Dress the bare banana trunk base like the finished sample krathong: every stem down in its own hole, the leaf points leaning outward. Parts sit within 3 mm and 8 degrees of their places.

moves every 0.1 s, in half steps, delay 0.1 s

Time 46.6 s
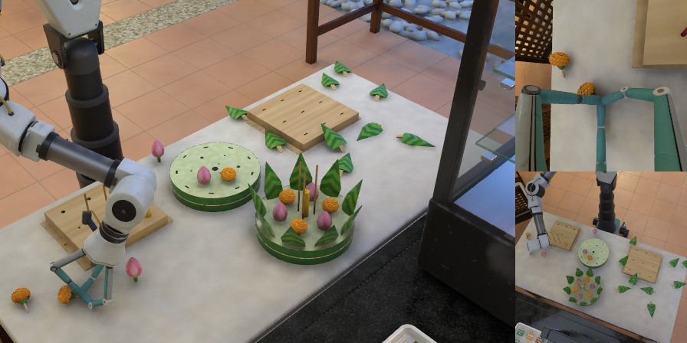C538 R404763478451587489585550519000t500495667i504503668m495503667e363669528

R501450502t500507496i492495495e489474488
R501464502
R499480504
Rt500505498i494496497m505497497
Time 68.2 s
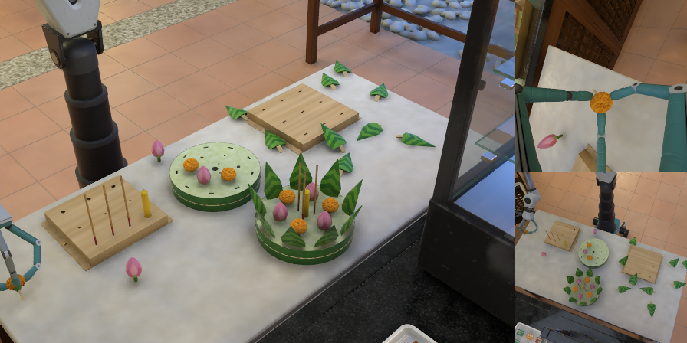C538 R379747472535577446459564565032t500478666i520512667m480512667e283639540

R529356530506498508500
R542368548510498509500
R563392569517498513500
R576416586519498518500
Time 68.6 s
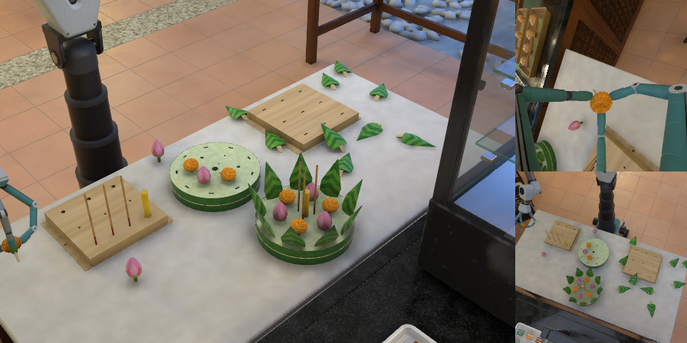C538 R384723478532580449456560567032t500478666i520512667m480512667e280635543

R590442596523496522500
R594460602525496522500
R596472604525496522500
R596480609525498522500
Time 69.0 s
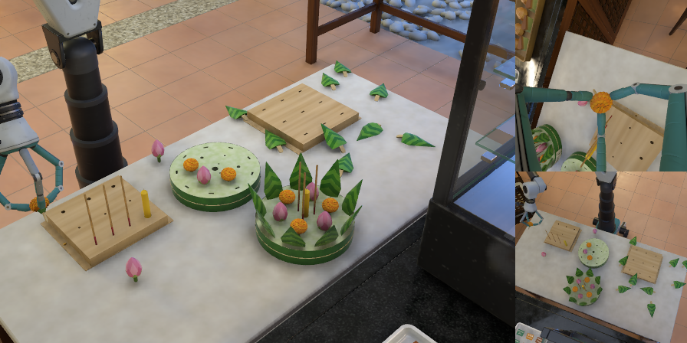C538 R398714495523589461448545573032t500478666i520512667m480512667e295633532

R596486609525498522500
R596490609525498522500e634474445
R595496606525496520500
R595498606525496520500
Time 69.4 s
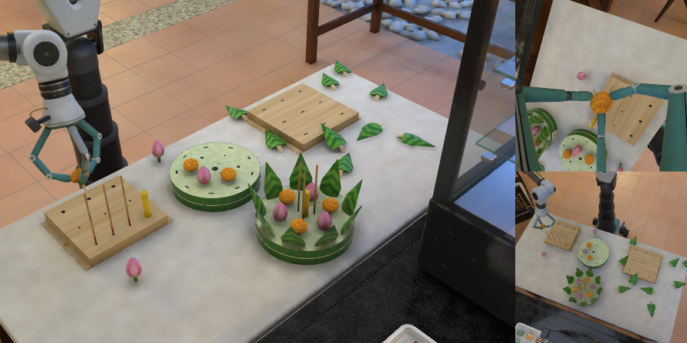C538 R414713514511596475442527577032t500478666i520512667m480512667e319630521

R595504606525496520500
R597508607526496518500
R597512607524496518500e642496493
R595516608524496518500e641500503
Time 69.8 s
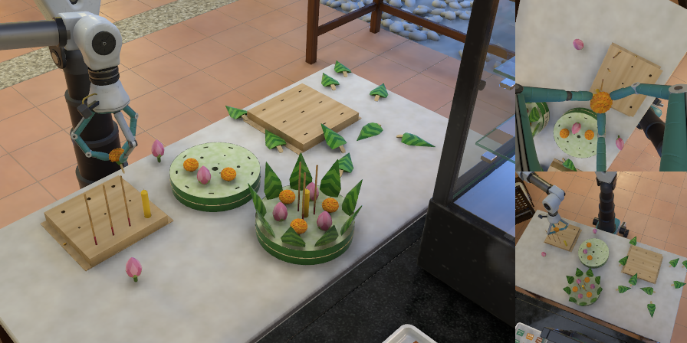C538 R430714533500600490438508578032t500478666i520512667m480512667e346628518

R595520606524496518500t500504498m507495496e640508513
R595526606524496516500e637522523
R594530604524496516500e631530531
R594536604523498513500e624538538
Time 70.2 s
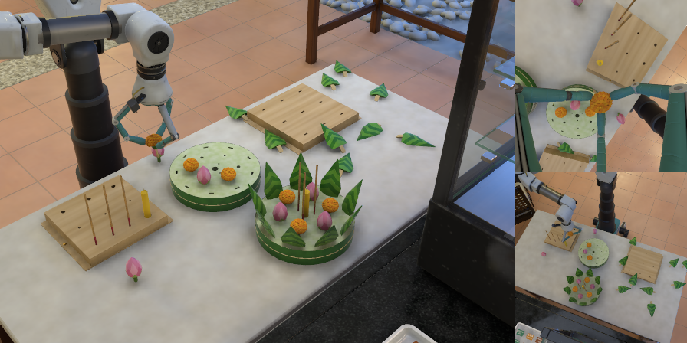C538 R445718553489599504436490576032t500477666i520511667m480511666e371631522

R592542603523498513500e625544549
R590550603523498513500e619550555
R591552601521496513500e614550564
R587560600519498512500
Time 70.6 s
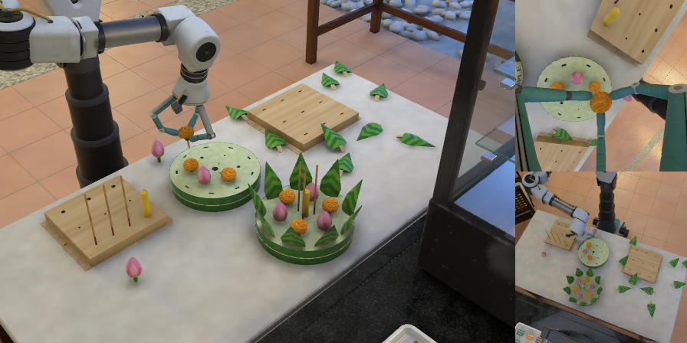C538 R461726571479596518437473573032t500477666i520511667m480511666e393638532

R582568594517498512500
R573574583516498509500
R551576559513498506500
R529566536
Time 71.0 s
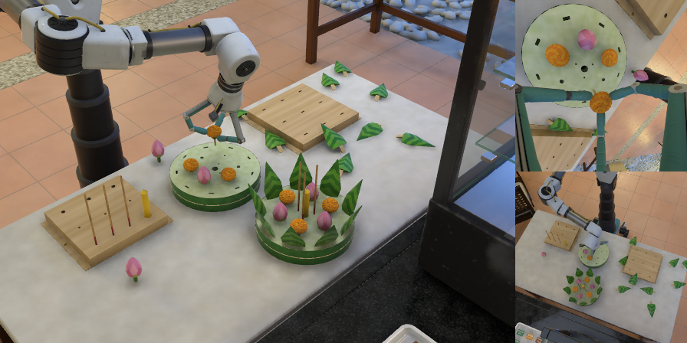C538 R474738587472592528438460568032t500477666i520511667m480511666e410650546

R510544516e513522521
Re504508507
hold
hold
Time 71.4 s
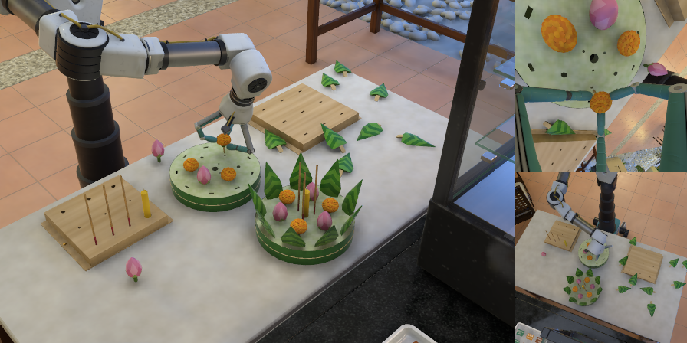C538 R477746590471591530438459567032t500477666i520511667m480511666e411653549

hold
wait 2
R501500502
hold
hold
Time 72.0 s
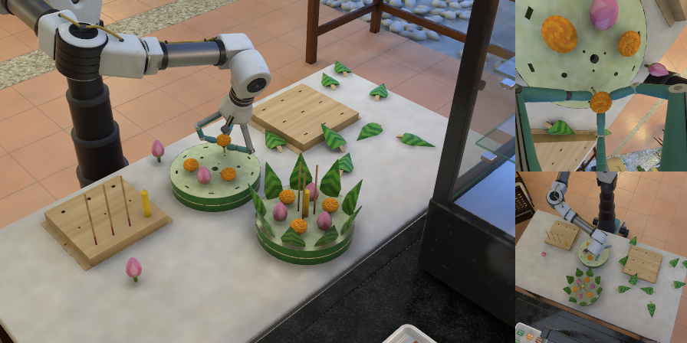C538 R477746590471591529438459567032t500477666i520511667m480511666e411653549

R499500504
hold
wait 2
R501500502501500502500
R501502502505502506500
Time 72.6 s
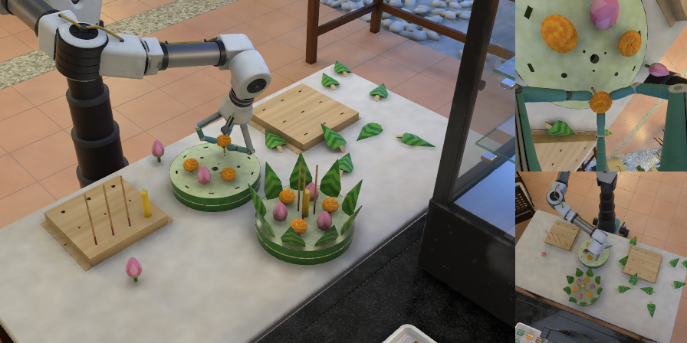C538 R477746590471591529438459567032t500477666i520511667m480511666e411654549

R501504504504502507500
R501508502
R501510502
R499510502
